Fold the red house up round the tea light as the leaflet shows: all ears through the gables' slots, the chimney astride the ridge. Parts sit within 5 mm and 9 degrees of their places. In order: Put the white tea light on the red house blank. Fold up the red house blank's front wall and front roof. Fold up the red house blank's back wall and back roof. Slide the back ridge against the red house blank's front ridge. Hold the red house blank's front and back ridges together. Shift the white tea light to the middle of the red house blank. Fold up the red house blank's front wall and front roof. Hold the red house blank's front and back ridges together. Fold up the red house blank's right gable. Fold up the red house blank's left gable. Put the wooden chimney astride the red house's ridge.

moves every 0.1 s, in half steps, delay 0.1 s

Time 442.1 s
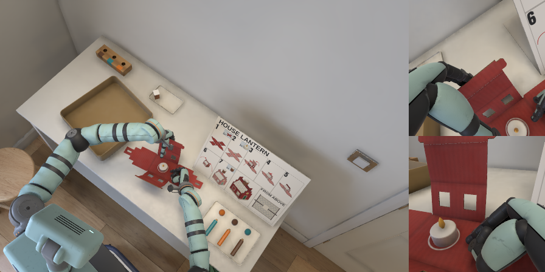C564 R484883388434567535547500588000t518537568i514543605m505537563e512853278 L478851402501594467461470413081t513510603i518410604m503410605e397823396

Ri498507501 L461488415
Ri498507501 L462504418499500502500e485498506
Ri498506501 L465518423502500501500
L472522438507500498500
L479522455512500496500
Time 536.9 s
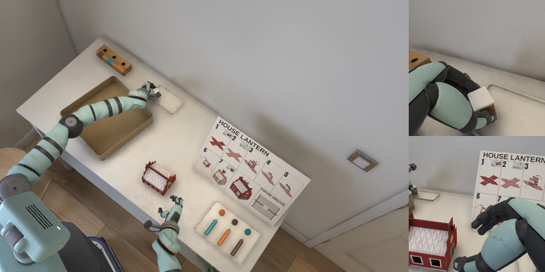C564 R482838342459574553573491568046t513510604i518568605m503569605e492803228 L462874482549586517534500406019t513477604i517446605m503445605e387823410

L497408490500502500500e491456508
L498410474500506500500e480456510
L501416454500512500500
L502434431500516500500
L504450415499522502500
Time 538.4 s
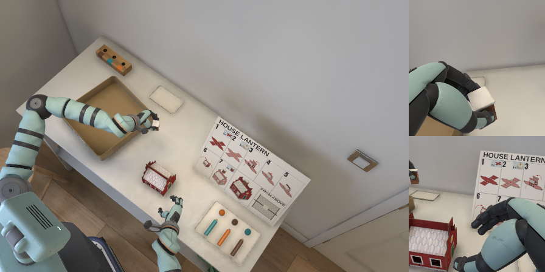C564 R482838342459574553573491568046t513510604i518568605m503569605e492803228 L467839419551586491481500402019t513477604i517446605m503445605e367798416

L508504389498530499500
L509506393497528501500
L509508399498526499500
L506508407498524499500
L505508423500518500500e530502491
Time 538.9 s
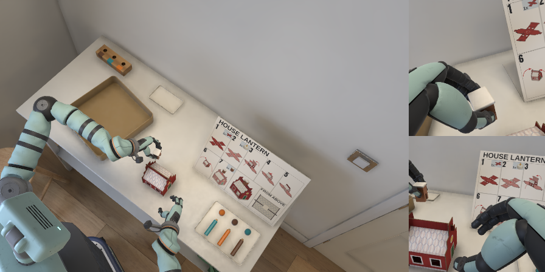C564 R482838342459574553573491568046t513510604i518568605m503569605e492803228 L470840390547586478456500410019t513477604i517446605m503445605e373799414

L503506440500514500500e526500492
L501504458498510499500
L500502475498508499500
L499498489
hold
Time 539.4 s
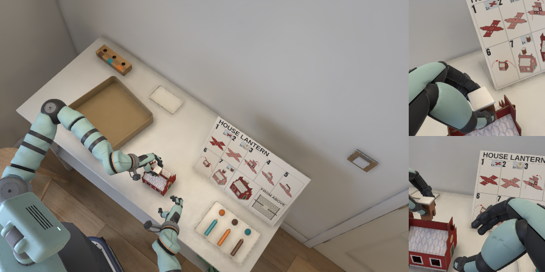C564 R482838341459574553573491568046t513510604i518568605m503569605e492803228 L471842375544585472446500416019t513477604i517446605m503445605e379799412

hold
hold
Lt500480494
L498498499
L499500502
hold
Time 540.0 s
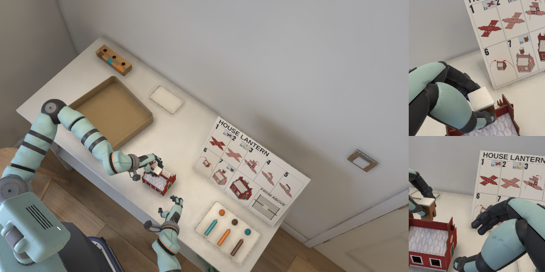C564 R482838342459574553573491568046t513510604i518568605m503569605e492803228 L471843375543585471445500416019t512477605i517446605m503445605e380800412

hold
hold
L496500507499500502500
L495506515
L495508520499500502500t502479493
L496508518499500502500
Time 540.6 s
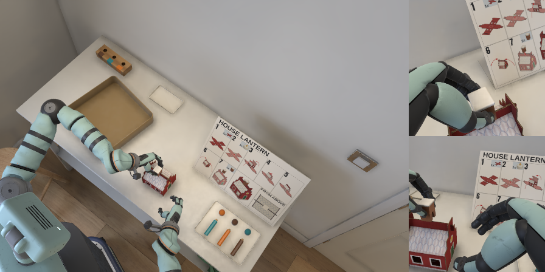C564 R482838341459574553573491568046t513510604i518568605m503569605e492803228 L471844376543586471445499417019t512477605i517446605m503445605e378800413

L497504509
hold
L498496499
hold
L498498499
L498502499
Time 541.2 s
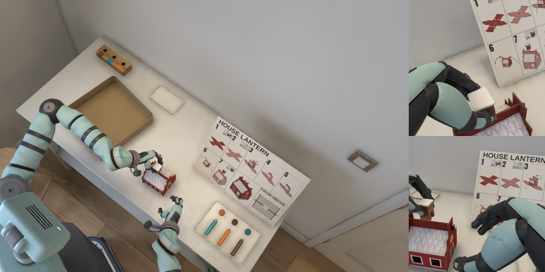C564 R482838342459574553573491568046t513510604i518568605m503569605e492803228 L471845379542586471445498417019t512477605i517446605m503445605e377801413

L499506497
L499512497
L498514499
L496516499
L496518499
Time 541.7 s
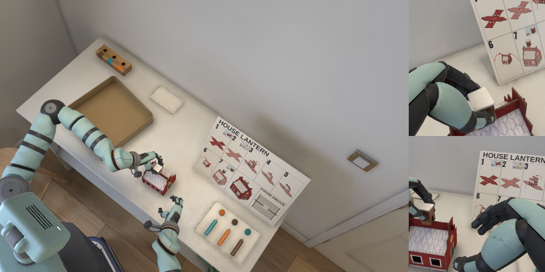C564 R482838342459574553573491568046t513510604i518568605m503569605e492803228 L471849379542586471445498417019t512477605i517446605m503445605e378803414

L498514499
L498510499
L498504499
L498502499499500502500
hold
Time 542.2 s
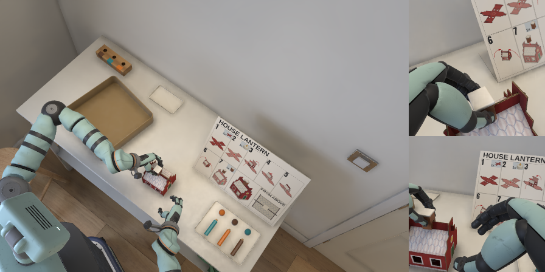C564 R482838341459574553573491568046t513510604i518568605m503569605e492803228 L471852379542586470445498417019t513477605i517446605m503445605e378805414

hold
Lt502484495i500510497m500506498
Lt500495499i500503500m500502500
Lt500501500i500499500m500499500
Li500499500m500499500
Lt500502500i500498500m500498500
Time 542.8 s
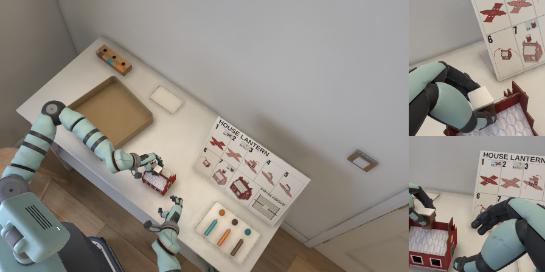C564 R482838342459574553573491568046t513510604i518568605m503569605e492803229 L471852379541586470445497417021t513478605i518445605m503445605e378805414

Lt500502500i500498500m500497500
Lt500506500i500495500m500494500
Lt500510500i500490500m500490500
Lt500508500
hold
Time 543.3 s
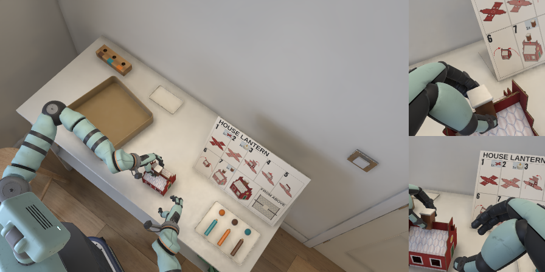C564 R482838342459574553573491568046t513510604i518568605m503569605e492803228 L471852379541586470445497417033t513484605i518439605m503438605e378805414

hold
hold
L498496499
L496490501
L492482504
L487468508
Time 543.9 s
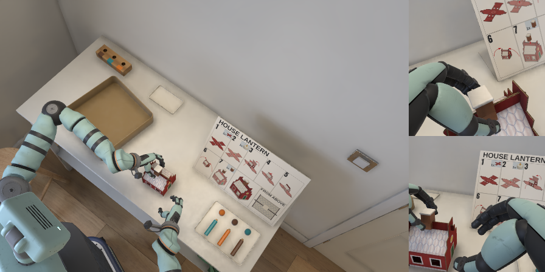C564 R482838342459574553573491568046t513510604i518568605m503569605e492803228 L471852379541586470445497417043t513489605i518433605m503433605e378805414

L482452511
L476434515
L471422518
L470416519
L470418519e459458497
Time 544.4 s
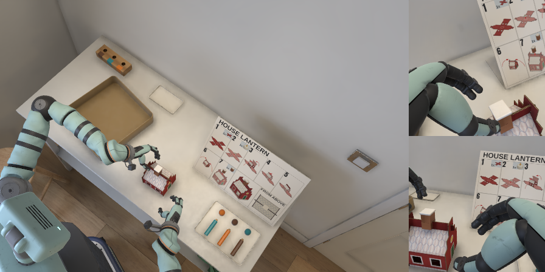C564 R482838342459574553573491568046t513510604i518568605m503569605e492803228 L465838383541586470445498417043t513489605i518433605m503433605e370797415

L476436515
L487458508
L494478504
L497490501
hold
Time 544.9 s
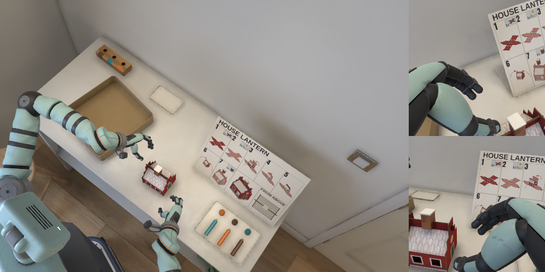C564 R482838342459574553573491568046t513510604i518568605m503569605e492803228 L461824387541586470445498417043t513489605i518433605m503433605e363790414

hold
hold
hold
hold
hold
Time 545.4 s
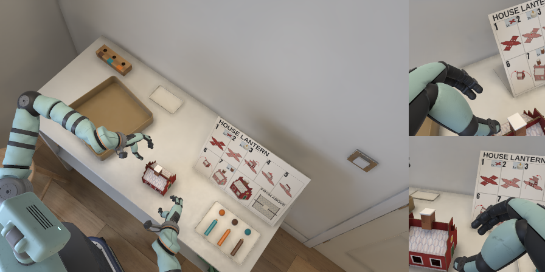C564 R482838342459574553573491568046t513510604i518568605m503569605e492803228 L461823387541586470445497417043t513489605i518433605m503433605e362790414

hold
hold
hold
hold
hold
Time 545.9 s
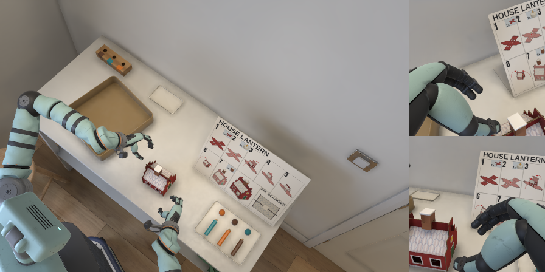C564 R482838342459574553573491568046t513510604i518568605m503569605e492803228 L461823387541586470445497417043t513489605i518433605m503433605e362790414

done
